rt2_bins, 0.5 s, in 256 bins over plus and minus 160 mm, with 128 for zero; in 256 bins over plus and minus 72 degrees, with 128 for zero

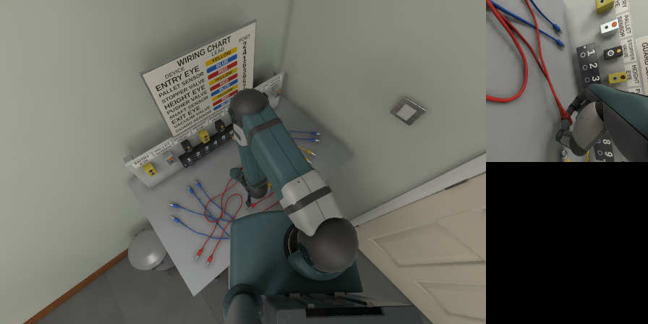R 429 169 25, 47 -22 -85, 51 86 6, 3, tips 18 34 105, 18 59 107, 6 45 63. Camera 4 172 941, 47 -1 -88, -2 -100 0

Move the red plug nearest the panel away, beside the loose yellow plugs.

0 108 108 110 127 128 125 250 128 124 129 127 131 130 128 128 128
